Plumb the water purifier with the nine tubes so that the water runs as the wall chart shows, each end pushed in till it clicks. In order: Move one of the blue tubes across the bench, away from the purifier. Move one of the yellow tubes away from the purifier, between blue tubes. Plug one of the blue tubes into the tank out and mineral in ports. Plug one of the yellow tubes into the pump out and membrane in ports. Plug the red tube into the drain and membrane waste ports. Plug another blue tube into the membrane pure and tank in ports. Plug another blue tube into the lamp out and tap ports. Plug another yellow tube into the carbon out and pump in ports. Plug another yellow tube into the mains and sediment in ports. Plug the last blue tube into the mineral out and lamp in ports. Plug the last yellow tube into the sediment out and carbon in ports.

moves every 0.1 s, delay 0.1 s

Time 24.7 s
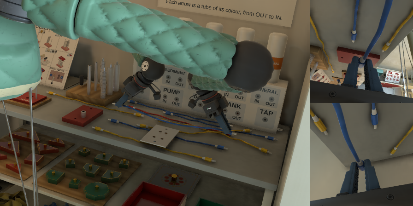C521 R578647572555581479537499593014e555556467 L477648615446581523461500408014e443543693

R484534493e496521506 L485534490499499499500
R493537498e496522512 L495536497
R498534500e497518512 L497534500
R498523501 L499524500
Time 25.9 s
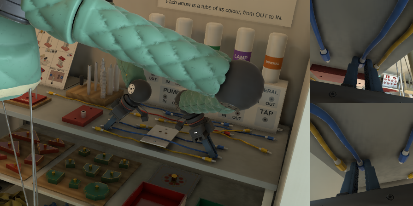C521 R570669569553582479537500593014e553566468 L469669610447582521463500407014e443557690

hold
R498497500 L499497499
R495493501 L502493498
R493488504 L506488498
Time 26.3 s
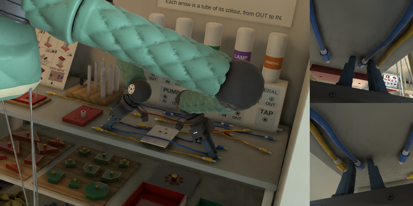C521 R570668569553582479537500593024e553566468 L469669610447582521463500407024e443557690

R494482512500498500500 L516481496500498501500
R499479522500495499500e504492518 L524477495501497501500
R512483533500490499500e504492526 L519484497501498501500
R524489543500487499500e503495531 L512492499500498501500
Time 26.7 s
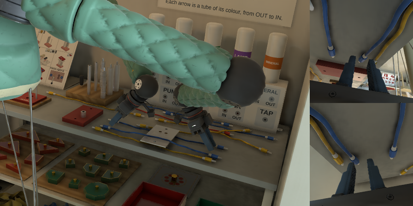C521 R569662574554582481534500594024e554564470 L476662608446581520465500406024e446554688

R531493546500485498500e502497533 L510496501500497501500
R531494546500485498500e502495533 L514495502500497501500
R531493544500485498500e501496532 L517494504500497501500
R532491545501484498500e500497531 L519493505501496502500
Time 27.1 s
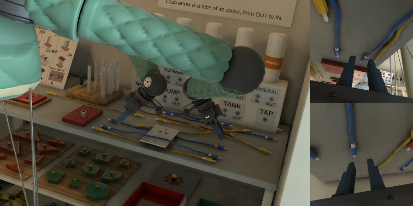C521 R582660592559581492514500599024e555560482 L482660608444580519468500405024e448553686

R531492545501482498500e499498530 L521493508501496502500
R532492544501482497500e498499530 L522493511501496501500
R533492543501482497500e498497532 L524493515500495501500
R532492541500481498500 L525493517500495502500
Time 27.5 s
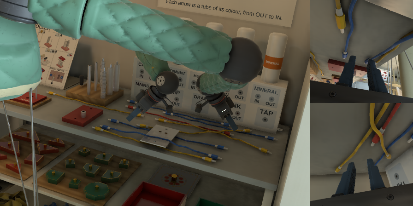C521 R597657611561579507489499599024e556558493 L492657611440579516474500403024e451552684

R530493537500482498500 L524494518501496502500
R526496532501484498500 L522496516501497501500
R516503518501490498500e495507521 L514503511
R505507507501496499500 L505509504500499500500
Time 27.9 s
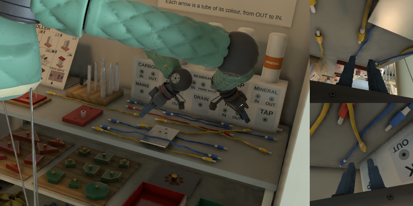C521 R611655627559577523464500593024e555556502 L503656618437577513480500402024e452551683

R499505501 L499507501
R498501500500499500500
hold
hold
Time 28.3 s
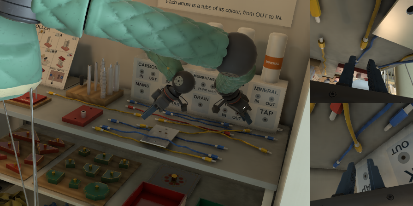C521 R612658629559577525461500592024e555557504 L504658619437577512481500402024e453553682

R499502500499500502500 L499503501
R499506500497500505497 L500508501500500500497
R499511501495500509500 L500515501
R499515501495500511500 L499518502500499500500
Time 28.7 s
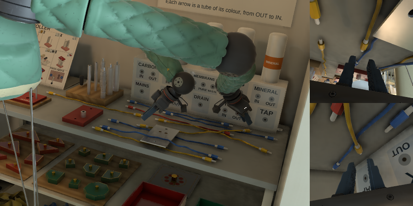C521 R613659629556579524460500592022e555557505 L504660619437577512481500402021e453554681

R499515501497500507500 L499516502
R498512500 L498511500
R496506503e494510518 L499505501
R495500506500500500500 L499501503
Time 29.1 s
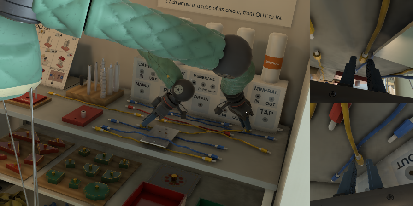C521 R613666629548586520460500592021e553560509 L505667620436576511482500402021e453559680

R495497507 L499499505
R495499506 L499499504
R497501503 L499500502
R498503501 L499502500
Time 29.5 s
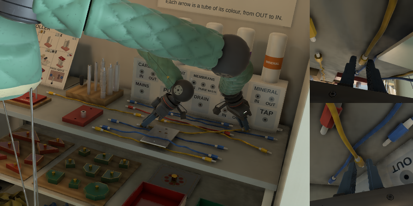C521 R612667632547586521460500592021e553560512 L505668621437577511482500402021e453559680

R499503499 L499503500
R499502499 L499502500
hold
hold
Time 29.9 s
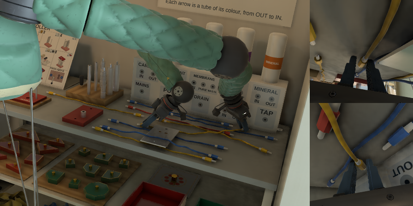C521 R612669632547586520460500592021e552562512 L505669621437577511482500402020e453560680

hold
R498499500500500500480 L499499500500500500480
hold
hold
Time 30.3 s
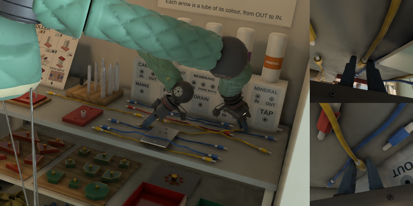C521 R612669632547586521460500592021e552562512 L505669621437576511482500402020e453560679

R499499500 L498499500
hold
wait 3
R499495500 L500495504
R498489500 L501488507
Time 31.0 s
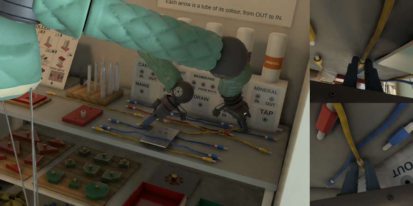C521 R612669632547586521460500592014e552562512 L505669621436576511482500402014e453560679

R498476500e501492507 L502475507
R498463500 L501464505e502479504
R498455500 L499456503e501477505
R496456497500501500500 L496454500500501500500e499477506
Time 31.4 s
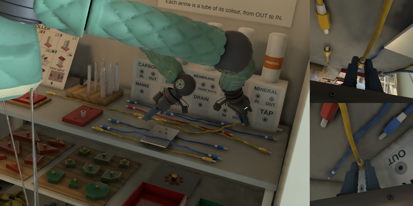C521 R612660632548586521460500592014e554556510 L506661624437577511482500402014e452553682

R490464485499506500500 L486463496500503499500e495483508
R483476471499512499500 L476476493500504498500
R478488461500516499500 L475489493499504499500
R475497455500518499500e502504479 L480497494499503499500
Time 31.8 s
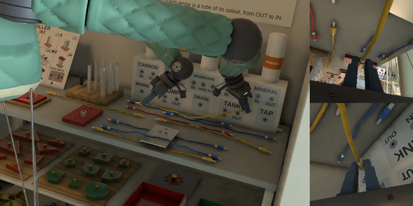C521 R608645626550585516468500595014e557547502 L501645623439578514478500402014e448543688

R474503453499518498500e501505480 L484501495500503499500
R473503454499518498500e500507481 L485502495500503499500
R473503454499518499500e500508482 L484502495499503499500
R472502453500519499500e500506483 L483501495499503498500
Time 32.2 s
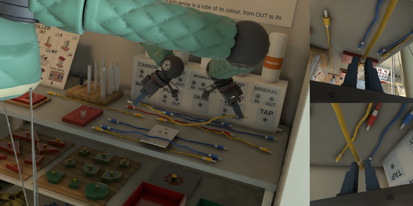C521 R597645607554584503494501600014e558547489 L494646620441579516474500404014e446543690

R472502453500519498500 L483501496500503498500
R472502454499519498500 L482502495500503499500
R474509458499517499500e498512487 L474509492499504498500
R477517463499515499500e497515491 L468518490499505497500
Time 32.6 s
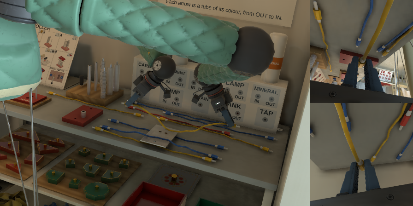C521 R585646587555583488521500598014e558549478 L487647618443580519469500405014e444543692

R484526476499510499500e496521500 L476528493499504498500
R492534488500506499500e496522508 L487535497500502499500
R497536496500502500500e496523513 L495536499500501500500
R498532499e496521512 L499532500
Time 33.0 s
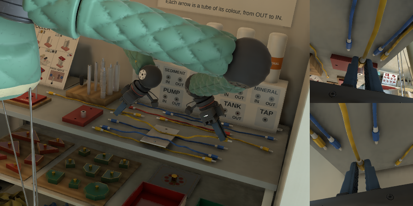C521 R579657576554582479536500593014e556555475 L477658616446582521464500407014e442550692

R498521500e497515511 L500521500
R497512500e498510509 L498513500
R498504500 L498505500
R498500500 L498500500500500499500
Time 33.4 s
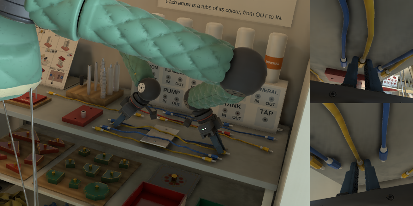C521 R579668576553582479536501593014e555561477 L477669616446582521463500407014e443556690

hold
hold
hold
R499498500500500500510 L499499500500500500510
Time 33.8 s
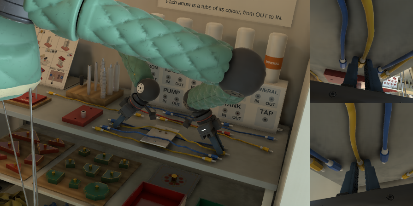C521 R578669576553582479536500593014e555561477 L477669616447582521464500407014e443556690

hold
hold
hold
L499498500
